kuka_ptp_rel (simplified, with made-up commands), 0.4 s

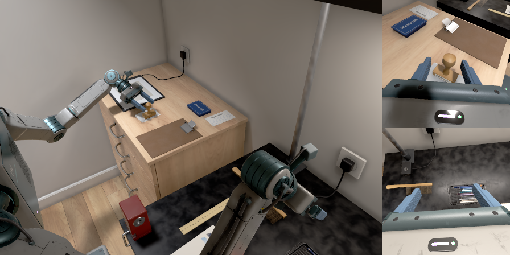R joints 50 35 97 36 -105 4, 695 -463 227, 64 0 -77, 0 -100 0, 110. L joints 28 40 86 90 -81 -54, 663 378 65, 44 -75 -50, -86 -51 0, 62. Torso joints 581. Camera 275 -703 769, 40 69 -60, 85 -53 -5

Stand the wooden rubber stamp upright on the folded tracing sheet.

R: PTP_REL {A1 -0.02, A2 0.05, A3 0.07, A4 0.05, A5 -0.01, A6 0.05}
L: PTP_REL {A1 -0.43, A2 3.94, A3 0.73, A4 3.89, A5 0.03, A6 0.40}
